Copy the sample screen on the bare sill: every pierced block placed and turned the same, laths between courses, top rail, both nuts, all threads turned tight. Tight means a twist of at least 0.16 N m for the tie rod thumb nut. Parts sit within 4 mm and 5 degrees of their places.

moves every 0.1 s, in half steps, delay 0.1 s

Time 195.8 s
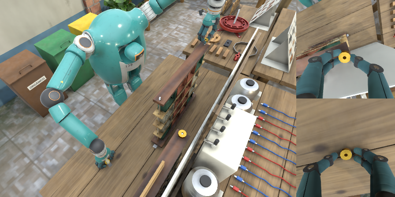C553 R430754325501600499427500432039t500471646i512528646m488528647e385647362 L570635450500600499585500552018t500517644i512482646m488482646e558587524

L500508500
R500500500 L500506500
hold
hold
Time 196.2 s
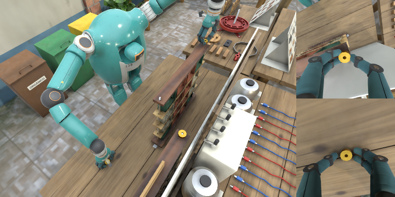C553 R430754325501600499427500432039t500471646i512528646m488528647e386648362 L570636450500600500585500552018t500517644i512482646m488482646e558587524

hold
Rt500509500i500492500m500492500
R500502500t500513500i500488500m500488500
Ri500488500m500488500
R500504500t500506498i500496499m500496499
Rt500511495i500492497m500493497
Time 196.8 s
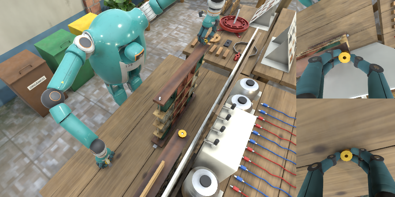C553 R430755325501600499427500432022t500480646i512520647m488519647e386648362 L570636450500600500585500552018t500517644i512482646m488482646e558587524

R500504500t500517492i500488495m500489495
R500500500t500517492i500487495
R500494500t500519491i500485494m500487495e502490500
R500482500i500484494m500486495
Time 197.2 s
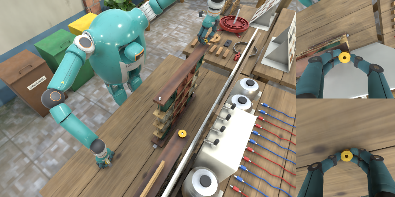C553 R430755325501600499427500432020t500482645i512519646m488518646e386648362 L570637450500600500585500552018t500517644i512482646m488482646e558587524

R504468500500498500500t500520492i500483494m500485495
R512456505502490500500
R525440508502478500500
R541416511500468500500
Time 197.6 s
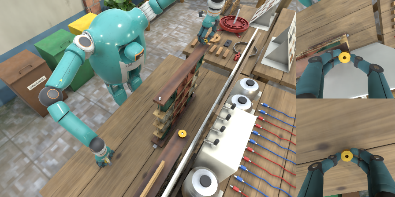C553 R431749326501600500429500429019t500483645i512519646m488518646e385644362 L570637450500600500585500552018t500517644i512482646m488482646e558587524

R551396516500460500500
R555384517500456500500
R557380519500454500500
R557382519502456500500e512450501
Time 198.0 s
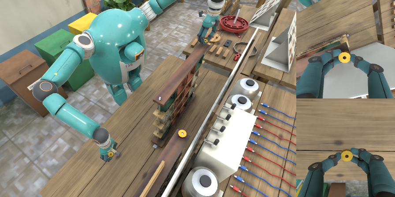C553 R441728329501600499451500413019t500483645i512519646m488518646e384633363 L570636450500600500585500552018t500517644i512482646m488482646e558587524

R557380517502456500500
R559380519502458500500
R559380519500460500500
R559382519500462500500 Lt500482492i500517493
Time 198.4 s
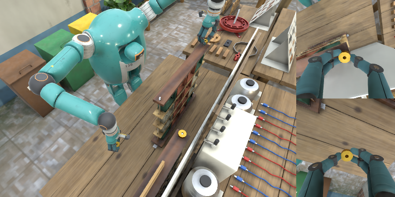C553 R451705333501600499479500402019t500483645i512519646m488518646e386623363 L570636450500600500585500552018t500517644i512482646m488482646e558587524

R559382519502462500500
R561382517502466502500e550460500
R565386519500470502500e558456503
R568388526500474500500
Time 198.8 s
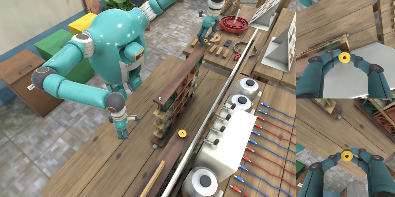C553 R464679337502600500507500400019t500483645i512519646m488518646e394616363 L570636450500600500585500552018t500517644i512482646m488482646e558587524

R572390530500478500500t500518492
R575396534500484500500
R579404539500488500500
R577414541500490500500
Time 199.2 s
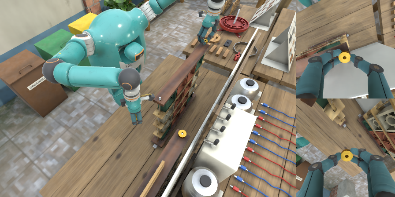C553 R481653344501600500526500404019t500483645i512519646m488518646e409607365 L570636450500600500585500552018t500517644i512482646m488482646e558587524

R573426540500494500500
R563438537500496500500
R553450533
R536472521
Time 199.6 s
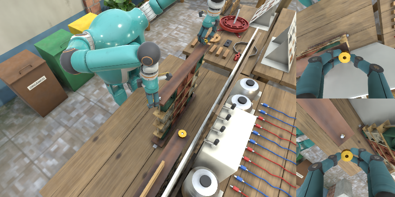C553 R496636353501600500532500405019t500483645i512519646m488518646e426601370 L571636450500600500585500552018t500517644i512482646m488482646e558587524

R519492512
hold
R502500500
hold
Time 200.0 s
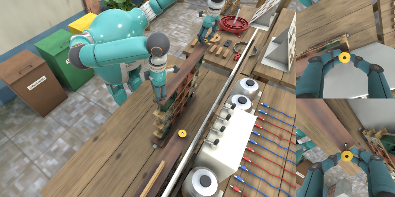C553 R501633356501600500532500405019t500483645i512519646m488518646e432599373 L570637450500600500585500552018t500517644i512482646m488482646e558587524

hold
R508504503
R515508507
R517510507
